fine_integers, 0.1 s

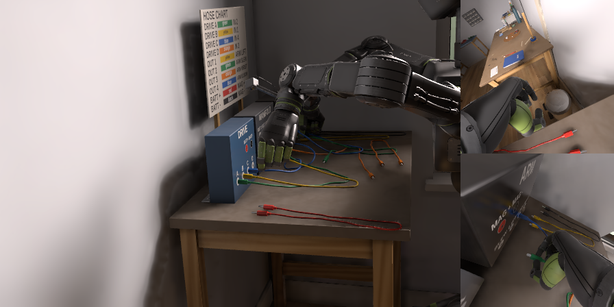R 513 -306 40, 20 3 -98, -9 -99 -5, 1, tips 18 35 106, 19 56 107, 7 45 62, -10 43 55, -22 42 51. L 469 365 138, 24 0 -97, 0 -100 0, 9, tips 17 -30 107, 18 -64 108, 6 -43 74, -10 -40 66, -21 -40 60. Base. Camera 136 1535 504, 32 -91 -26, -95 -31 -7
51339,-30645,3988,-30818,1495,-3100,92,1761,3462,10566,1867,5584,10739,654,4524,6247,-1017,4336,5537,-2209,4187,5070,46851,36522,13796,31178,37,3723,884,1725,-3003,10687,1752,-6442,10787,648,-4331,7395,-987,-4021,6582,-2139,-3952,5965,0,0,0

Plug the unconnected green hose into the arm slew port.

51700,-30645,3994,-30819,1492,-3097,51,1958,4844,9792,2155,4283,9865,654,4444,6290,-1030,4366,5515,-2139,4105,5129,46841,36527,13795,31169,37,3723,900,1728,-2995,10688,1730,-6412,10782,646,-4341,7416,-991,-4017,6538,-2119,-3953,5978,6,-4,0
